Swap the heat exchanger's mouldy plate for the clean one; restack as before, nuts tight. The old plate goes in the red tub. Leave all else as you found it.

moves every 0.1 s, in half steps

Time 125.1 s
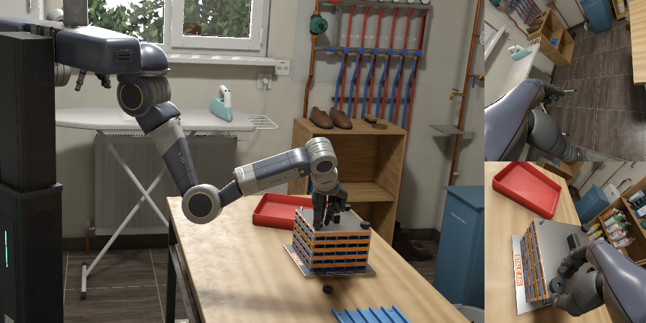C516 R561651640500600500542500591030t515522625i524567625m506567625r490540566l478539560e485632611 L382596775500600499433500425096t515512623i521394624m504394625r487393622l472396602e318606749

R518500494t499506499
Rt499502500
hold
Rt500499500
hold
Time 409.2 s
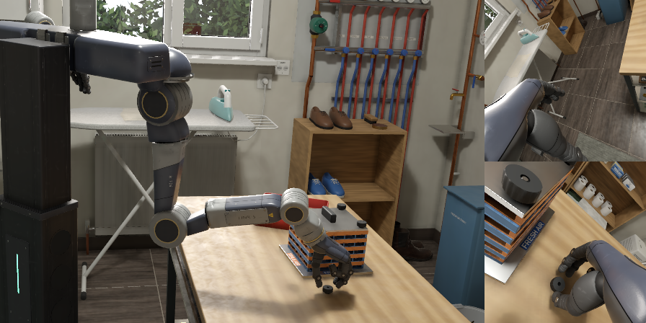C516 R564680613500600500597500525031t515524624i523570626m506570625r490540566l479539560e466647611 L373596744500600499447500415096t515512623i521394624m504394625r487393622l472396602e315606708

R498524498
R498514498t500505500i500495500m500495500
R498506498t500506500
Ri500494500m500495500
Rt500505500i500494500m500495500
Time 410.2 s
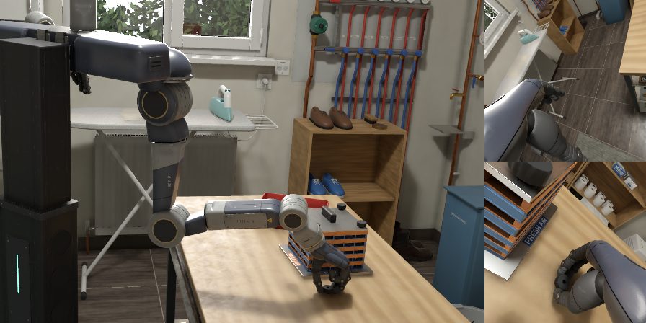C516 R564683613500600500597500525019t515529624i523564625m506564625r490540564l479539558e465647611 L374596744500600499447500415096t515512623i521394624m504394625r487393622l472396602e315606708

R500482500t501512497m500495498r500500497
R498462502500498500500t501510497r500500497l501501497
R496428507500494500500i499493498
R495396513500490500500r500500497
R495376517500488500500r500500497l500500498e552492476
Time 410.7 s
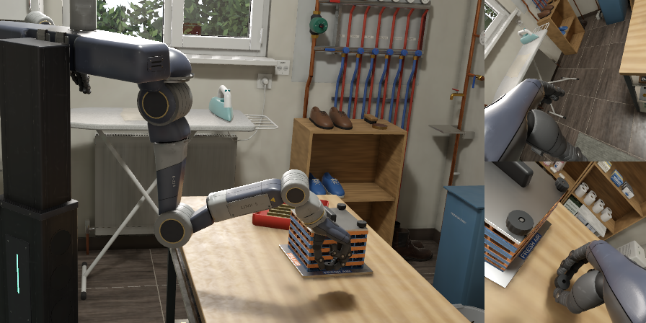C516 R563665615500600500595500530019t515529624i524563626m506564625r491540560l479540554e469647610 L373596744500600499447500415096t515512623i521394624m504394625r487393622l472396602e315606708

R493372525502482500500
R488388540502470500500r500501497l500500498
R481414566500454502500
R473450595500434502500
R466478620500418500500t500511497r499501499l500501499
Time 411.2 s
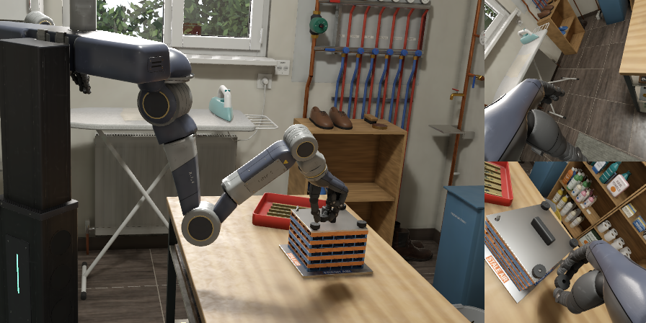C516 R558642633500600499574500567019t515529624i524563625m506564625r491541557l479540552e484643605 L374596744500600499447500415096t515512623i521394624m504394625r487393622l472396602e315606708

R462492629502412500500
R460496631502410502500
R463498625502412502500r500501499l500501499
R467500614502420500500e554472515
R476502583502442500500
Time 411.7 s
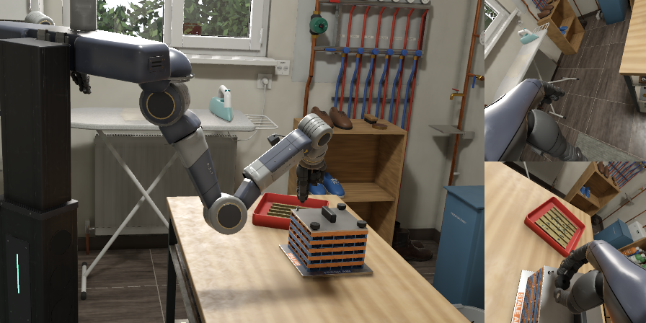C516 R548642666500600499506501600019t515530624i524563625m506564625r490542556l478542551e497637609 L374596744500600499447500415096t515512623i521394624m504394625r487393622l472396602e315606708

R484502548502466500500
R492502521502484500500
hold
hold
hold
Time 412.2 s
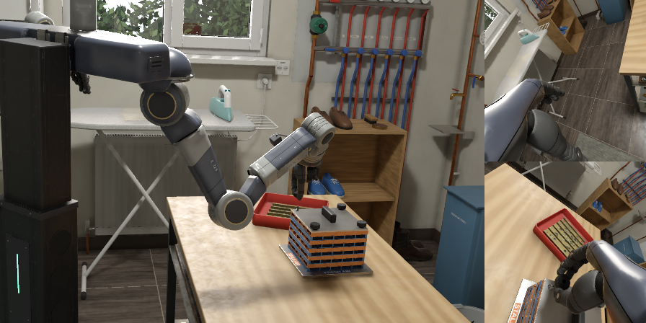C516 R547642671500600500495500600019t515530624i524563625m506564625r490542556l478542551e501635610 L373596743500600499447500415096t515512623i521394624m504394625r487393622l472396602e315606707

hold
hold
R500500500
hold
hold
R500498498
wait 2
R498506498
R498514498
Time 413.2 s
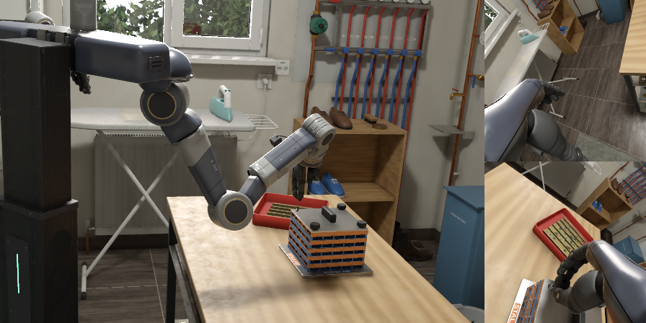C516 R547643671500600500495500600019t515530624i524563625m506564625r490542556l478542551e500635611 L374596744500600499447500415096t515512623i521394624m504394625r487393622l472396602e315606707

R499520496
R501524496
R500520498
R498510498
R498504498
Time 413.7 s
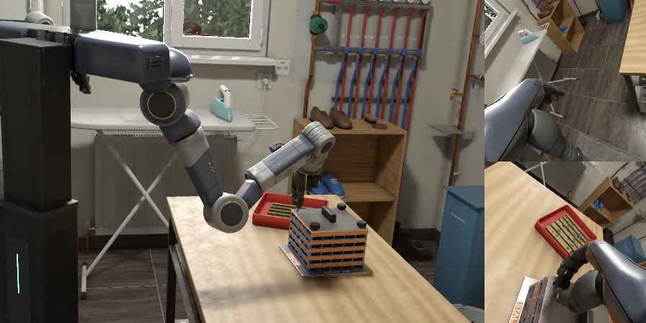C516 R547648670500600500495500600019t515530624i524563625m506564625r490542556l478542551e498637610 L374596744500600499447500415096t515512623i521394624m504394625r487393622l472396602e315606707

R500502500
R500502500
R498502500
R496502497
R499502496
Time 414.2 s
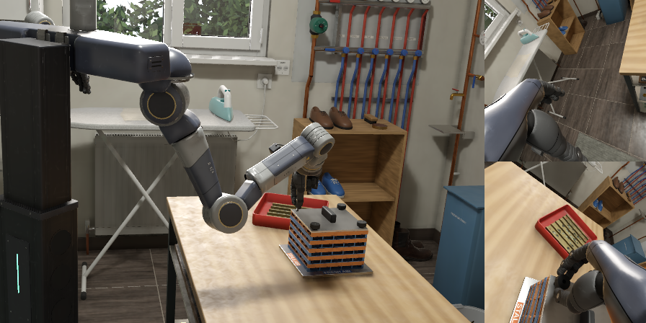C516 R547648671500600500495500600019t515530624i524563625m506564625r490542556l478542551e497637610 L373596743500600499447500415096t515512623i521394624m504394625r487393622l472396602e315606707

R501502496
R500502498
hold
hold
hold
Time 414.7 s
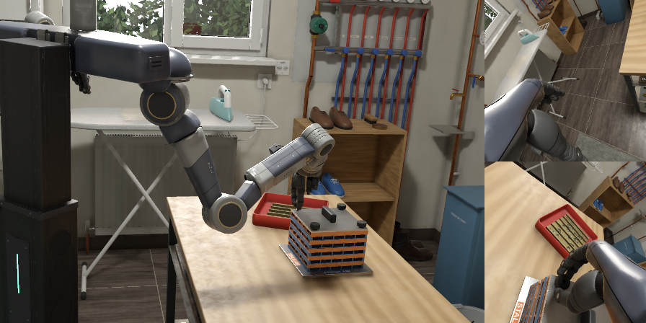C516 R547649670500600500495500600019t515530624i524563625m506564625r490542556l478542551e497637610 L373596744500600499447500415096t515512623i521394624m504394625r487393622l472396602e315606707

R500502498
R500508498
R500510498
R500508498500504500500
R500504500500528498500
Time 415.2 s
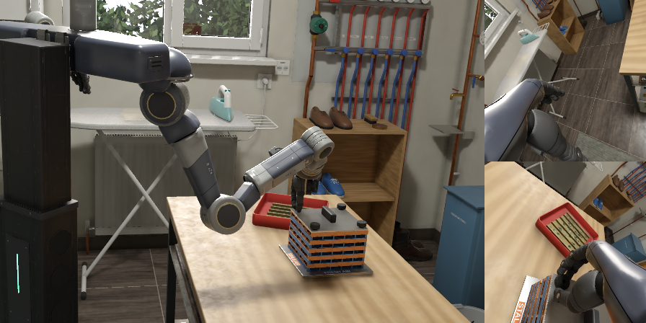C516 R547651671500600500499500600019t515529624i524563625m506564625r490542556l478542551e496638610 L373596744500600499447500415096t515512623i521394624m504394625r487393622l472396602e315606707

R500500498500554498500
R498500498500572500500t501511497m500496499r500501500
R500502498500582500500
R500500498500586500500
R500500498500586500500
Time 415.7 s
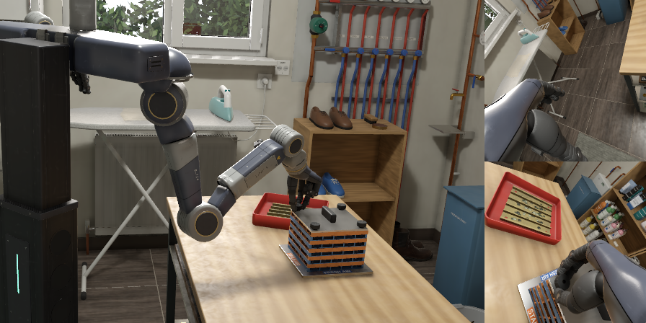C516 R547651671500600500565500576019t515529624i524563625m507564625r490543556l478542551e483644612 L373596744500600499447500415096t515512623i521394624m504394625r487393622l472396602e315606708

R500502498500586500500
R500500498500580500500t501508498i499495499m499497499
R500500498500552498500t501503500i500499500m500499500
Rt500499500i500501500m500501500
Rt500498500i500503500m501502500
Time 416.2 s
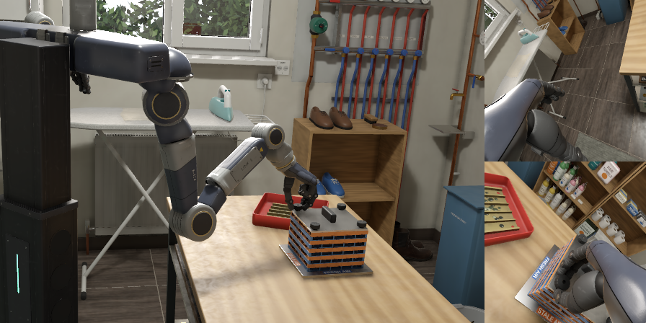C516 R547651671501600500592499538022t514528624i524564626m507565625r490543556l478542551e478645615 L373596744500600499447500415096t515512623i521394624m504394625r487393622l472396602e315606708

Rm500502500
hold
Rm500501500
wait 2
R518498483
R532496474
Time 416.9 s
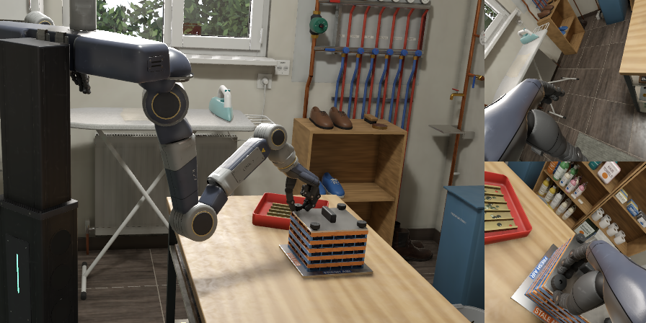C516 R549651669500600500592500539026t515525624i524566626m507567625r490543556l478542551e479645615 L373596744501600499447500415096t515512623i521394624m504394625r487393622l472396602e315606707

R517498495
R491500527e514496501
R481500545i500501500r500499501l500499501
R478500549t506503500
R468500528500500500500t509508500
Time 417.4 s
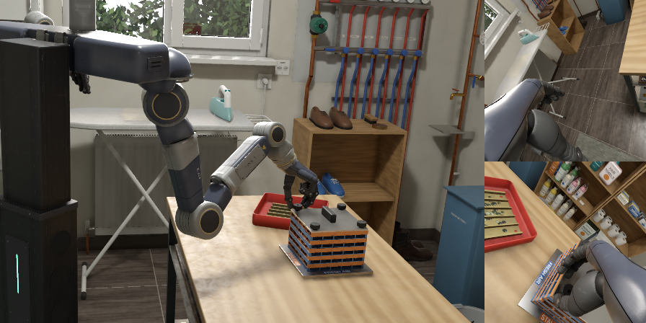C516 R547651676500600500592500539027t513524624i524567626m507567625r490542557l478541551e482644616 L373596743500600499447500415096t515512623i521394624m504394625r487393622l472396602e315606708

R462498495t505507499r500500501l500500501
R482498468t501501500r500500503l501499503
R507500454t499499500r500499503
R519502445m499498499l500499502
R519502447m498493498r500500502l500500502
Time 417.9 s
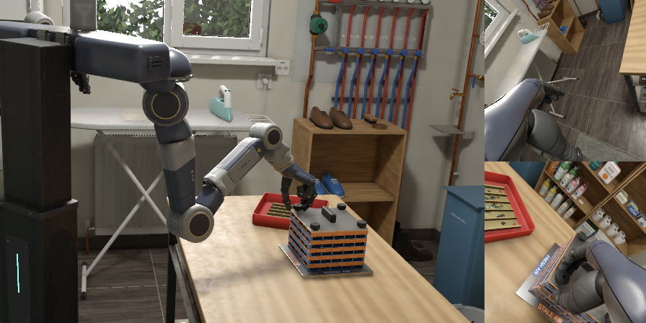C516 R546651668501600500592499539029t515527624i525573626m507569626r490541560l478540554e477645614 L373596744500600499447500415096t515512623i521394624m504394625r487393622l472396602e315606707

R528500471m498494498r500500502l500500502
R536500501i498493499m500499500
R519500526r500500502l500500502
R492500539i500499500r500500502
R481500547i500501500l500500502
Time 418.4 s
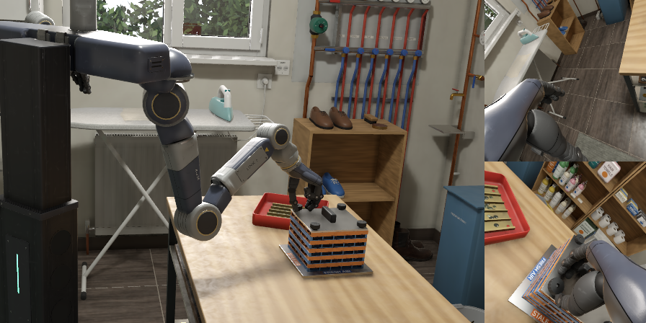C516 R550651671500600499592500538029t508522624i523566626m507567625r490541563l478540557e481644615 L374596743500600499447500415096t515512623i521394624m504394625r487393622l472396602e315606708

R478500549t506502500r500500502
R469500524t509507500i500501500
R463500493t504505500r500499501l501500501
R482498468t500501500r500499501
R507498454
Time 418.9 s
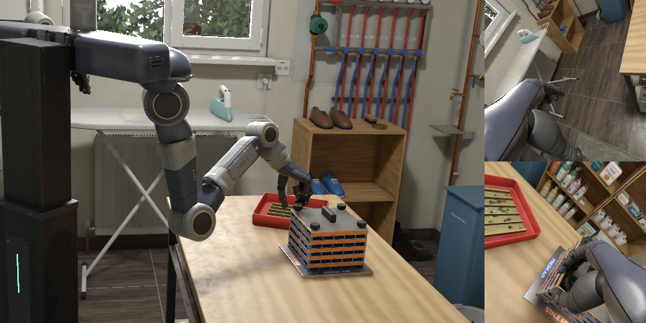C516 R544651673501600500592499539028t516527625i523567626m508572627r490540565l479540559e478645615 L373596744501600499447500415096t515512623i521394624m504394625r487393622l472396602e315606708

R519500445l500499501
R519502447m498493498
R528502471i499496499m499493498
R536500501i499493499m500499500
R519498526
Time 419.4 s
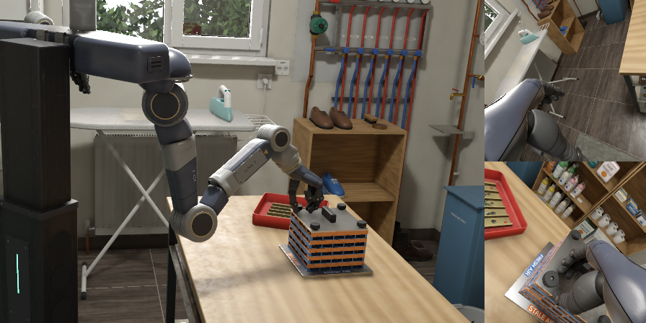C516 R551651667500600500592500539025t515526624i524567625m506566625r490540565l479539560e479645614 L373596743501600500447500415096t515512623i521394624m504394625r487393622l472396602e315606707

R492500539i500499500
R481500545m500501500r500500501
R479500547i500501500
R470500527t508507500
R462500495
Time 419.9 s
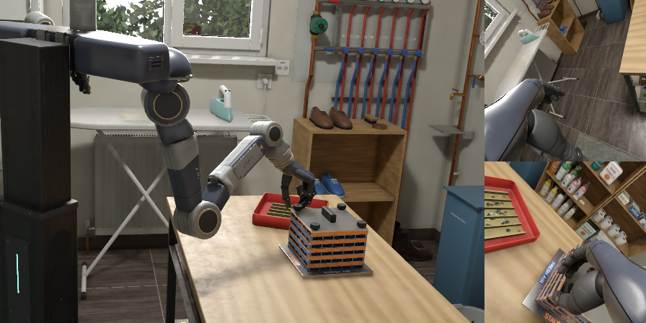C516 R545651676500600500592500539026t516526625i524567625m506567625r490540566l479539560e481644617 L373596744500600499447500415096t515512623i521394624m504394625r487393622l472396602e315606708

R480500468t501501500
R507498454t499500500
R521500445
R521502447m498492498
R529502469i499496499m499493498e516496491
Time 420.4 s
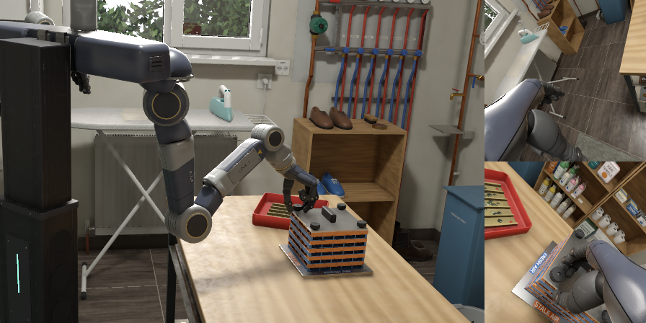C516 R547651666500600500592500539028t515527625i524572626m506567625r490540566l479539560e475646614 L373596744500600499447500415096t515512623i521394624m504394625r487393622l472396602e315606707

R537500499i499493499m500498500
R519500526m500501501
R492500541i500499500m500502501
R481500545i500501500m500501500
R479500547
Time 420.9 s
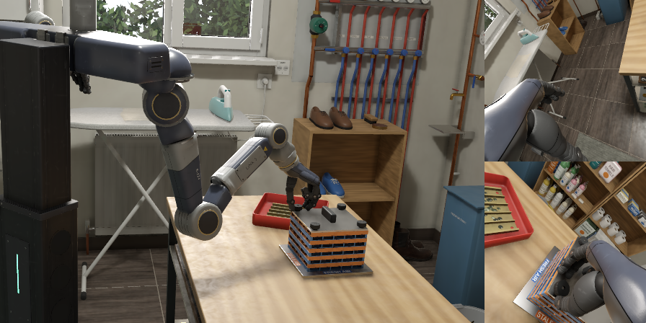C516 R548651674500600500592500539032t511520625i524567625m506567625r490540566l479539560e482644615 L374596743500600500447500415096t515512623i521394624m504394625r487393622l472396602e315606708

R468498526t508507499
R462498495t504505499
R482500468t501501500
R507500454t499500500
R519500445
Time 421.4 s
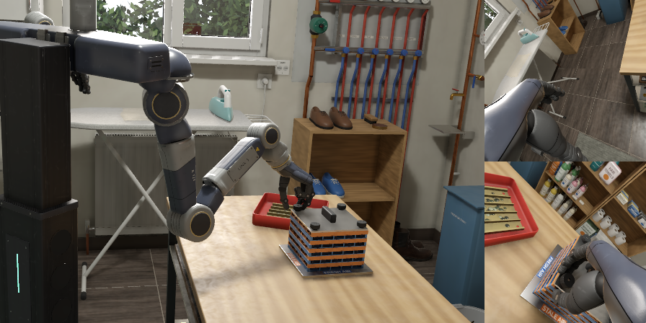C516 R545651671501600500592499539029t516527624i524568625m507573627r490540566l479539560e477645615 L373596744501600499447500415096t515512623i521394624m504394625r487393622l472396602e315606708

R515502444m499493498
R508502461m499494498
Ri498492499m500499500
Ri498491499
hold
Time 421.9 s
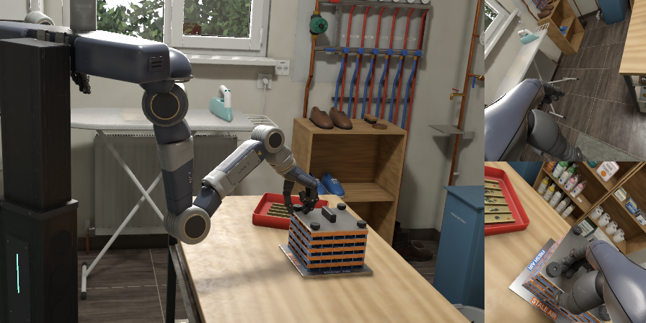C516 R547651664500600500592500538026t515527624i523570626m506567625r490540566l479539560e475646613 L374596743500600499447500415096t515512623i521394624m504394625r487393622l472396602e315606708

R502500500i499492498
R519500508
R533498517
R517498528i501498500
R493500537i501503501
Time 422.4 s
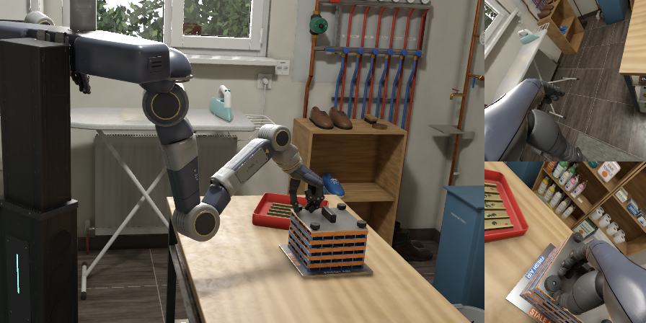C516 R551651669500600499592500538024t512526624i523563624m506567625r490540566l479539560e480645615 L374596743500600499447500415096t515512623i521394624m504394625r487393622l472396602e315606708

R481500545t501500500i501504501
R478500549
R468500526t508507500
R463500493i500501500
R482498468t501501500
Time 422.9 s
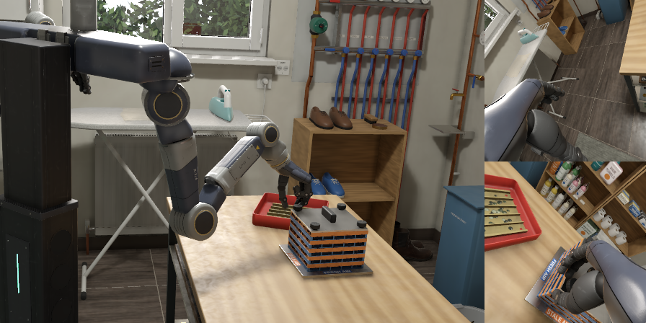C516 R543652675500600500592500539025t516527624i524567625m506568626r490540566l479539560e478645616 L374596744500600499447500415096t515512623i521394624m504394625r487393622l472396602e315606708

R509498455t499500500
R519500445t499499500
R519502445m499493498
R529502469m499493498
R536500501i498492499m500499499
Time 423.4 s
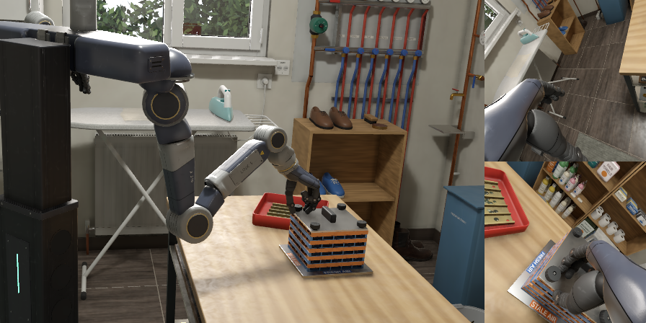C516 R549651666500600500592500539025t515526624i524568625m506566625r490540566l479539560e476646614 L373596743501600500447500415096t515512623i521394624m504394625r487393622l472396602e315606708

R519498526i499497500
R492500541m500502500e520494504
R481500547i500501500
R479500547t505503500
R471500525t507507499
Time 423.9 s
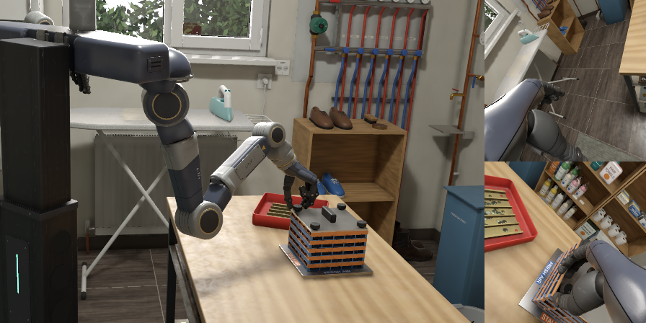C516 R547652676500600500592500539028t514525625i523567625m506568625r490540566l479539560e482644616 L373596743500600499447500415096t515512623i521394624m504394625r487393622l472396602e315606708

R463500493
R480500466t500501500
R507498454
R519500445
R516502450m499492499
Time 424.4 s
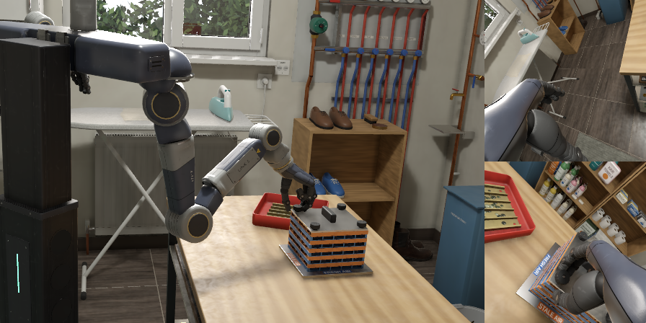C516 R546651668501600500592499539030t515526624i525574626m506570625r490540566l479539560e476646614 L373596744500600499447500415096t515512623i521394624m504394625r487393622l472396602e315606707

R511502486m500493499
R506502524500494502500i499492499m500498500
R503500527500458502500i499492499
R502500513500420500500m500502500
R502500500500402500500m500501500
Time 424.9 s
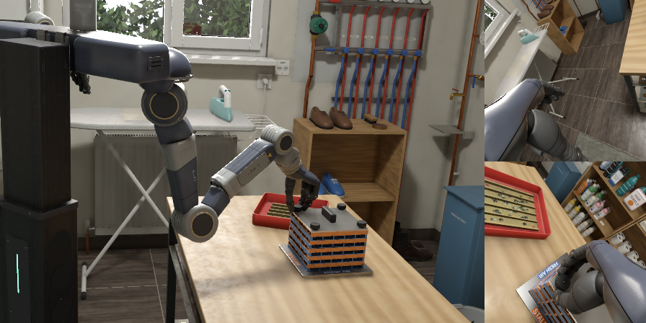C516 R547652671500600499570501571024t515526624i523565625m506567625r490540566l479539560e480645613 L373596744501600499447500415096t515512623i521394624m504394625r487393622l472396602e315606708

R501500496500396500500i500501500e551482479
R501500496502396500500i501502500
R501498496502398500500i501502500
R500500498502398500500i500502500
R500500498502396500500
